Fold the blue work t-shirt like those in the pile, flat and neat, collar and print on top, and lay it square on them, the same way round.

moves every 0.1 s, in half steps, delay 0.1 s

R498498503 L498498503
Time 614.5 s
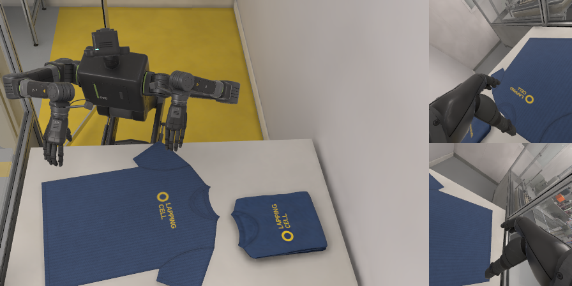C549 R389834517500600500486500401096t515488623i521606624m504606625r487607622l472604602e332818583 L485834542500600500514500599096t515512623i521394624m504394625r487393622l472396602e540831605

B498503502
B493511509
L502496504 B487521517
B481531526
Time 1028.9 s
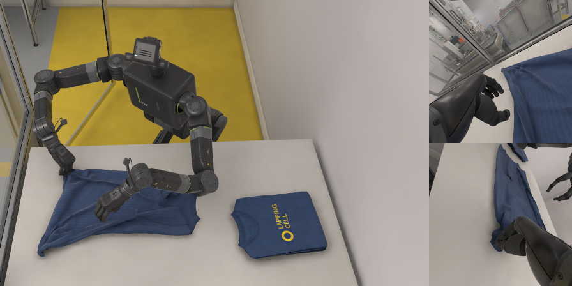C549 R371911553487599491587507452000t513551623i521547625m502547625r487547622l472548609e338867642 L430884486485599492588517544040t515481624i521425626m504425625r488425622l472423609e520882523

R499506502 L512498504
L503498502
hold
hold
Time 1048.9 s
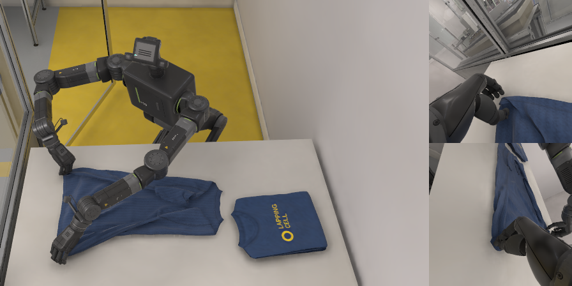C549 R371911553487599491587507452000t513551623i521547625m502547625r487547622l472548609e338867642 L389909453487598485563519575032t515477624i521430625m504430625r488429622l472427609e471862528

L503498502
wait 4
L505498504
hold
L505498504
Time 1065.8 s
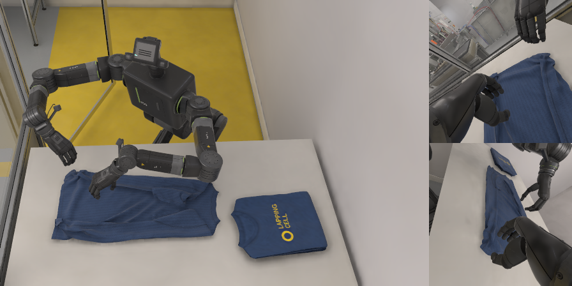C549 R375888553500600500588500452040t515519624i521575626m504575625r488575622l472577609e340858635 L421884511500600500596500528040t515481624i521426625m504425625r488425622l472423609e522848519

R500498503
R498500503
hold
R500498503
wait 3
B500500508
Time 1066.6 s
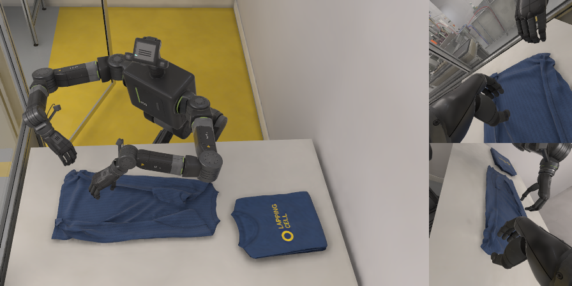C549 R375888553500600500588500452040t515519624i521575626m504575625r488575622l472577609e339858635 L421885511500600500596500528040t515481624i521426625m504425625r488425622l472423609e522848519

B499501521
B498502535
B497502548
B497502559
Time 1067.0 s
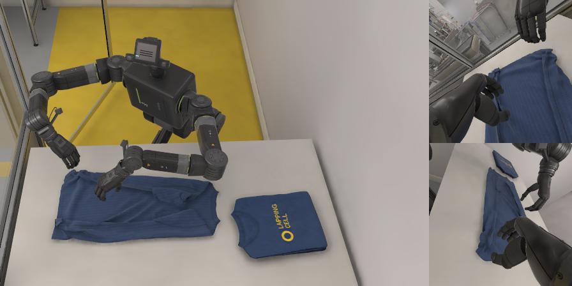C549 R380888548500600500590500457040t515519624i521575626m504575625r488575622l472577609e341858628 L429885509500600500594500534040t515481624i521426625m504425625r488425622l472423609e530848522

B497503566
B496503570
B496503571
B496502570
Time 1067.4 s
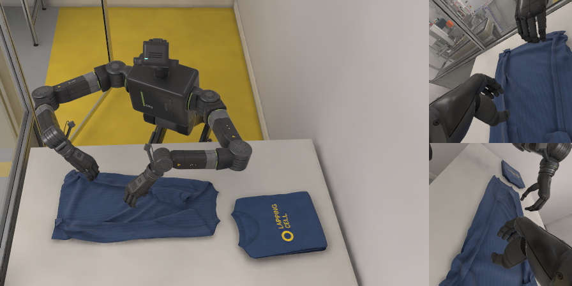C549 R403888532500600500597500476040t515519624i521575626m504575625r488575622l472577609e348858603 L458885504500600500586500551040t515481624i521426625m504425625r488425622l472423609e554848537

B496502565
B497502555
B498502544
B499502532
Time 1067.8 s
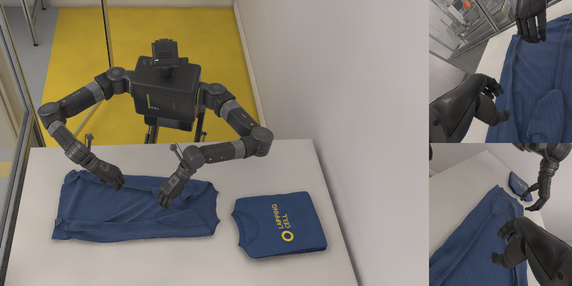C549 R428888522500600500600500495040t515519624i521575626m504575625r488575622l472577609e360858580 L488884505500600500574500567040t515481624i521426625m504425625r488425622l472423609e575848556

B499501517
hold
hold
hold
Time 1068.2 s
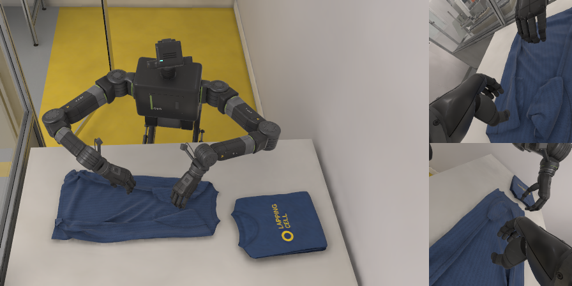C549 R436888519500600500600500502040t515519624i521575626m504575625r488575622l472577609e365858573 L497885506500600500570500572040t515481624i521426625m504425625r488425622l472423609e581848563

hold
hold
L499498504500504500500
L497498508498508499500
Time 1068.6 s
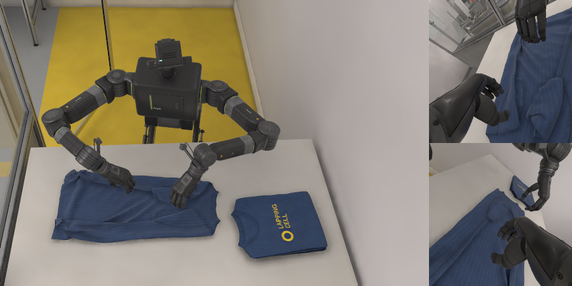C549 R436888520500600500600500502040t515519624i521575626m504575625r488575622l472577609e365858574 L497885506500600500570500572040t515481624i521426625m504425625r488425622l472423609e581848562

L495500514498514499500
L494500518498520499500
L493502520497526500500
L492506521496532499500
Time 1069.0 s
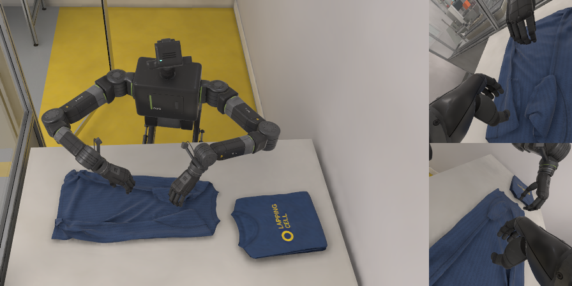C549 R436888520500600500600500502040t515519624i521575626m504575625r488575622l472577609e365858574 L496885508501600499577500564040t515481624i521426625m504425625r488425622l472423609e581849563

L491508523496536499500
L490510525497538498500
L492514524497538498500
L491516523496538499500
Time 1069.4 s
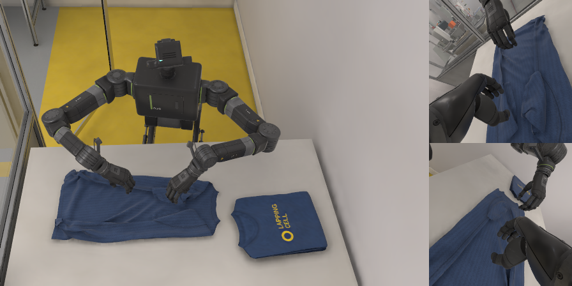C549 R436888520500600500600500502040t515519624i521575626m504575625r488575622l472577609e365858574 L494887513501600496590501543040t515481624i521426625m504425625r488425622l472423609e582852563

L492516521496538499500
L492518521497540498500e492512494
L493518520497540498500e490510493
L492520519497538498500
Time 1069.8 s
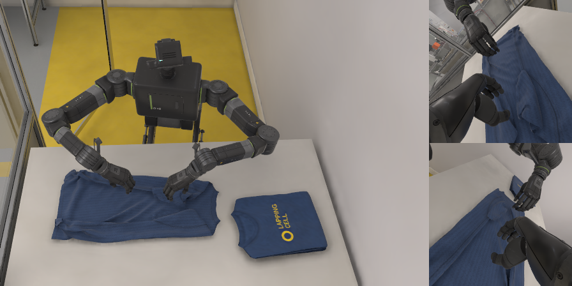C549 R436888520500600500600500502040t515519624i521575626m504575625r488575622l472577609e365858574 L492891516501600493599500517040t515481624i521426625m504425625r488425622l472423609e581855562

L492522519498536499500
L493524517500532500500
L494526515500528500500
L495528514500526500500
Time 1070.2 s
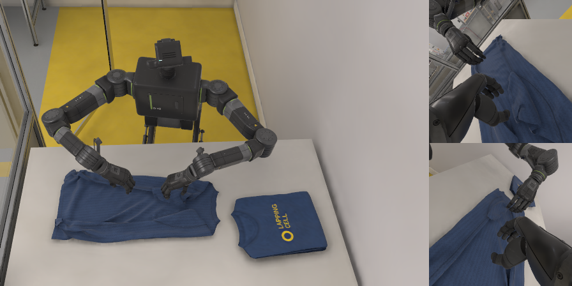C549 R436888520500600500600500502040t515519624i521575626m504575625r488575622l472577609e365858574 L491896519500600492600500493040t515481624i521426625m504425625r488425622l472423609e579858561

L497528510500520500500
L499526504500514500500
L500524503500508500500
L500520503
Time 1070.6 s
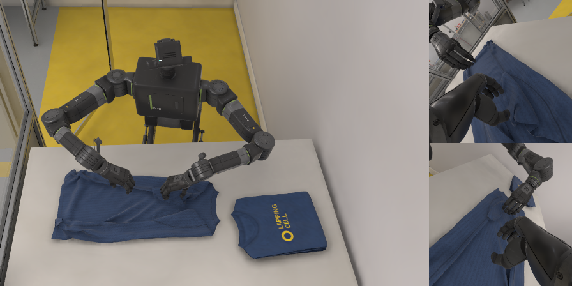C549 R436888520500600500600500502040t515519624i521575626m504575625r488575622l472577609e365858574 L490902521498600492598500480040t515481624i521426625m504425625r488425622l472423609e577862560

L500516503
L500510503
L502504501
hold
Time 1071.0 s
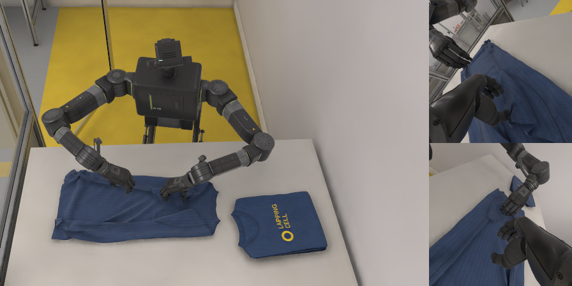C549 R436888520500600500600500502040t515519624i521575626m504575625r488575622l472577609e365858574 L490905521498600492598500479040t515481624i521426625m504425625r488425622l472423609e577864560

hold
L499498502
hold
L499500502
L497506500
L496510499
L496512499
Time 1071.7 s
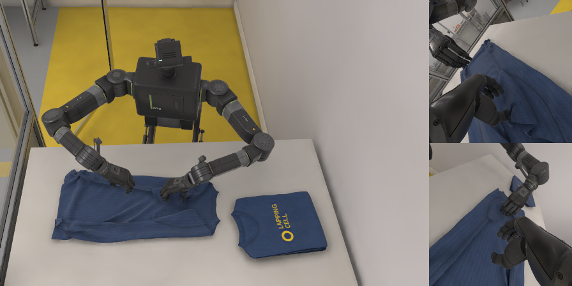C549 R436888520500600500600500502040t515519624i521575626m504575625r488575622l472577609e365858574 L490906521498600492598500479040t515481624i521426625m504425625r488425622l472423609e577864560

L496510499
L497508500e498498499
L497506500
L499504502
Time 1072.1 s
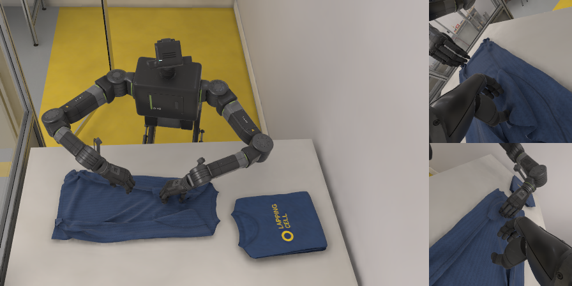C549 R436888520500600500600500502040t515519624i521575626m504575625r488575622l472577609e365858574 L489908520498600492598500479040t515481624i521426625m504425625r488425622l472423609e576865560

hold
L499500502
hold
hold
hold
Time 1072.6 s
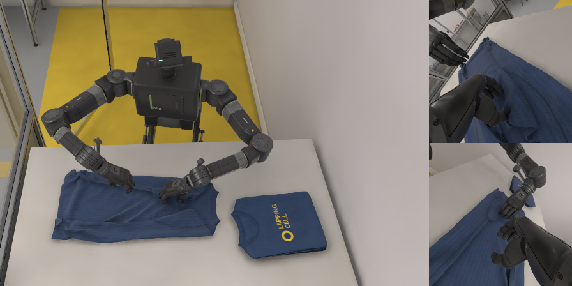C549 R436888520500600500600500502040t515519624i521575626m504575625r488575622l472577609e365858574 L489909520498600492598500479040t515481624i521426625m504425625r488425622l472423609e576865559

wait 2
L502500501
L502502501
L502504501
L499504502
L499504502
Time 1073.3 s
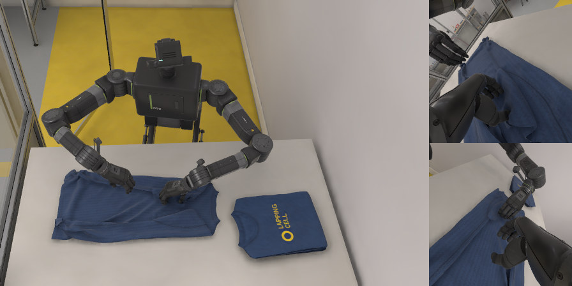C549 R436888520500600500600500502040t515519624i521575626m504575625r488575622l472577609e365858574 L489910520498600492598500479040t515481624i521426625m504425625r488425622l472423609e576865560

L499502502
L502502501
L502502501
hold
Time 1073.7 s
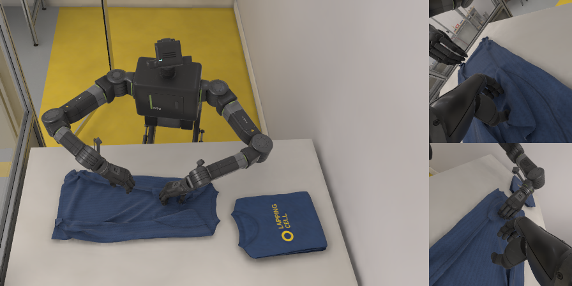C549 R436888520500600500600500502040t515519624i521575626m504575625r488575622l472577609e365858574 L489911520498600492598500479040t515481624i521426625m504425625r488425622l472423609e576866560

L500502500
hold
hold
L500502503t500499500
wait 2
Lt500497500i500502500m500502500r500503500l500503500
Lt500495500i500505500m500505500r500505500l500506500
Lr500505500
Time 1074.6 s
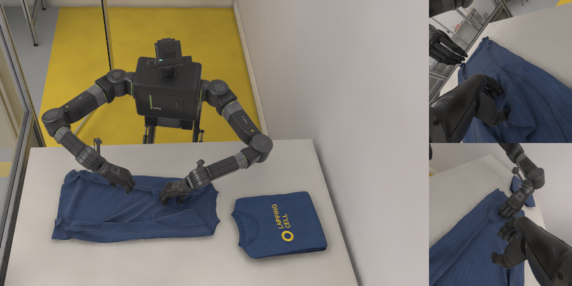C549 R436888520500600500600500502040t515519624i521575626m504575625r488575622l472577609e365858574 L489911520498600492598500479038t515480624i521427625m504427625r488427622l472425609e576866560

Lt500496500i500505500m500505500r500505500l500505500
Lt500496500i500505500m500505500r500505500l500505500
L502504501t500496500i500505500m500505500r500505500l500505500
Lt500496500i500505500m500505500r500505500l500505500
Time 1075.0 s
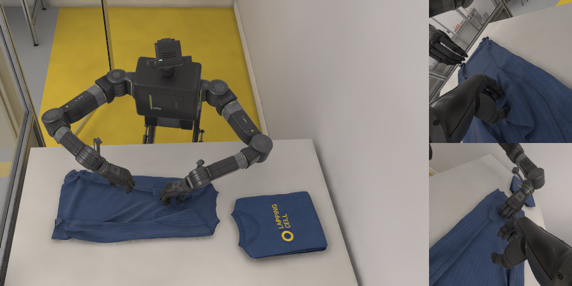C549 R436888520500600500600500502040t515519624i521575626m504575625r488575622l472577609e365858574 L489911520498600492598500479027t515475624i521432625m504433625r488433622l472432609e576866560

L502502501t500496500i500505500m500505500r500505500l500505500
Lt500495500i500506500m500505500r500506500l500505500
Lt500495500i500506500m500505500r500506500l500505500
L503504502t500495500i500506500m500505500r500506500l500505500
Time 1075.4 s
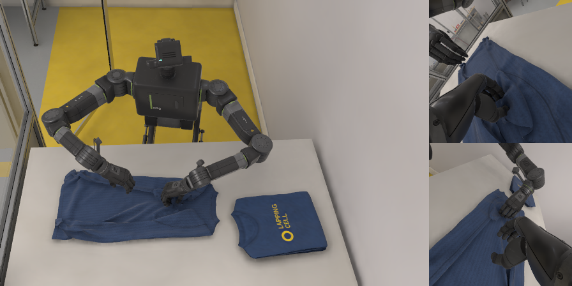C549 R436888520500600500600500502040t515519624i521575626m504575625r488575622l472577609e365858574 L488911520498600492598500479018t515471625i521437626m504439625r488440622l472438609e576866559

Lt500495500i500507500m500505500r500506500l500505500
Lt500494500i500507500m500505500r500506500l500505500
L503502502t500494500i500508500m500506500r500506500l500505500
Lt500493500i500509499m500506500r500506500l500505500
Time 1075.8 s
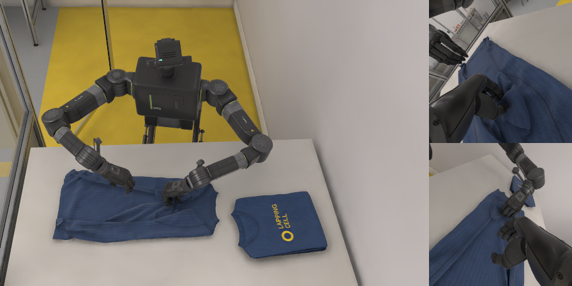C549 R436888520500600500600500502040t515519624i521575626m504575625r488575622l472577609e365858574 L488911520498600492598500479008t515467625i521443627m504445626r488448622l472445609e576866560

Lt500492499i500509498m500507499l500505500
Lt500495499m500507499l500504500
Lt501481494i499511496m501506497
Lt503468488i498517493m501509495
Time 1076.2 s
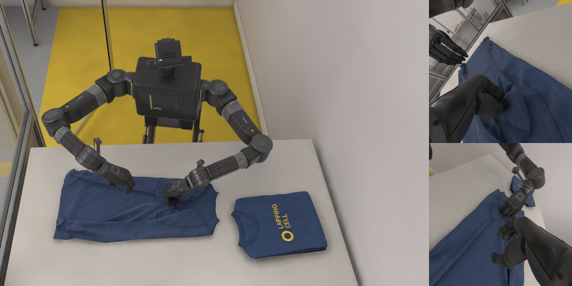C549 R436888520500600500600500502040t515519624i521575626m504575625r488575622l472577609e365858574 L489910520498600492598500479003t515467626i522448626m503448627r488453622l472450609e576866559

Lt504459481i497522490m501512493
Lm501512493
Lt505460480
L500502503i498522489
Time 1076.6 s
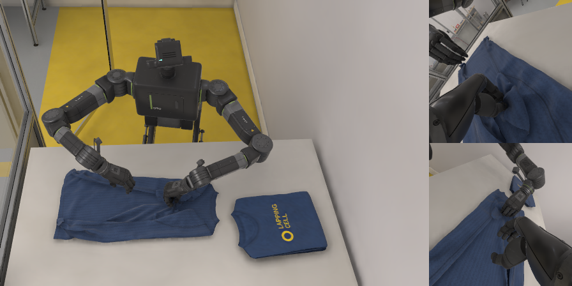C549 R436888520500600500600500502040t515519624i521575626m504575625r488575622l472577609e365858574 L489910520498600492598500479001t515465626i521449626m503448627r488453622l472451609e576866560

Lm501513493
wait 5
L500504503
hold
L500502503500500500500
Li496523489
hold
L500504503
hold
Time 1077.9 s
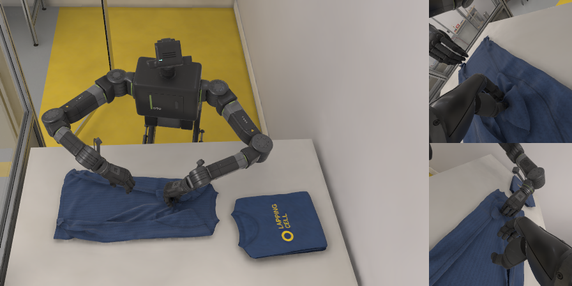C549 R436888520500600500600500502040t515519624i521575626m504575625r488575622l472577609e365858574 L489910520498600491598500480001t516464626i522449626m504448627r488453622l472451609e576866560

hold
L500502503
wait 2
L502500504
L502494504
L502488504
L500482503
L502474501
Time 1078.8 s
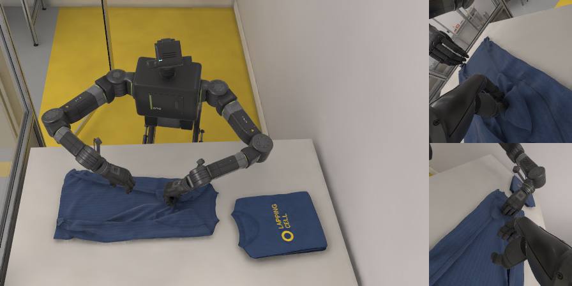C549 R436888520500600500600500502040t515519624i521575626m504575625r488575622l472577609e365858574 L489909520498600492598500479001t516464626i522449626m504448627r488453622l472451609e576865560

L503468502
L503466502
L502466501
L502468501
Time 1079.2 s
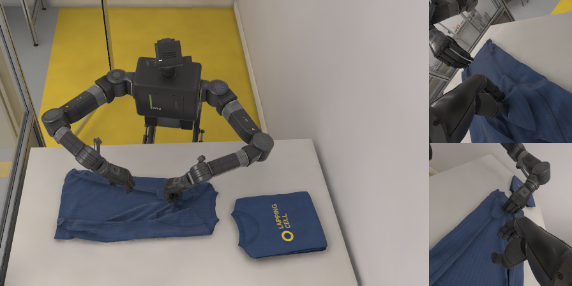C549 R436888520500600500600500502040t515519624i521575626m504575625r488575622l472577609e365858574 L489903520498600492598500479001t516464626i522449626m504448627r488453622l472451609e576863559

L502472501
L502478501
L502484501
L500490503
